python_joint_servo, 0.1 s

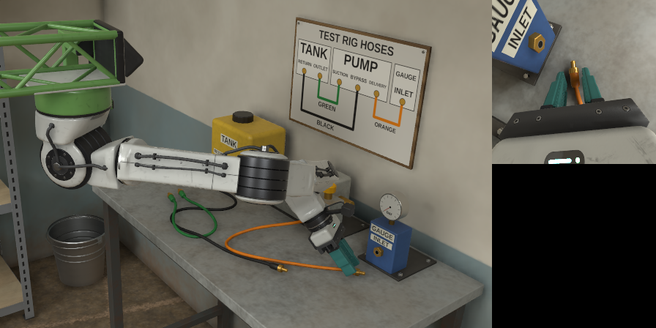R joints 50 93 -111 88 -129 73 102, 915 -186 22, 41 -50 -76, -78 -63 0, 30. Torso joints 392. Base. Camera 45 -1106 789, 48 79 -38, 86 -51 4
arm.servo_j([0.869, 1.618, -1.930, 1.538, -2.245, 1.280, 1.784])
arm.gripper.move(0.030)
torso.move(0.392)
base.move(0.000, 0.000, 0.000)

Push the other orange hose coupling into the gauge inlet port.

arm.servo_j([0.868, 1.615, -1.932, 1.535, -2.250, 1.277, 1.784])
